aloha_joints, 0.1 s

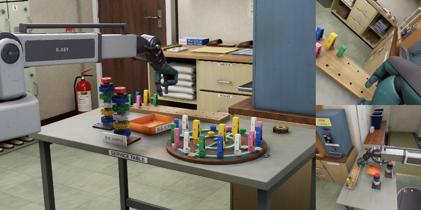R joints -9 85 152 7 -49 -11, 773 142 111, 0 0 -100, 96 29 0, 8, tips 15 28 122, 16 67 122, 6 36 86, -8 32 78, -18 32 70. Torso joints 666. Base. Camera -477 -1365 542, 61 75 -24, 77 -63 -3
[-0.150, 1.485, 0.152, 0.118, -0.851, -0.194, 0.09, 0.015, 0.028, 0.122, 0.016, 0.067, 0.122, 0.006, 0.036, 0.086, -0.008, 0.032, 0.078, -0.018, 0.032, 0.070, 0.666, 0.000, 0.000, 0.000]

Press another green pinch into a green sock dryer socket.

[-0.215, 1.486, 0.181, 0.071, -0.842, -0.109, 0.09, 0.015, 0.028, 0.122, 0.016, 0.066, 0.122, 0.006, 0.036, 0.086, -0.008, 0.032, 0.078, -0.018, 0.032, 0.071, 0.666, 0.000, 0.000, 0.000]
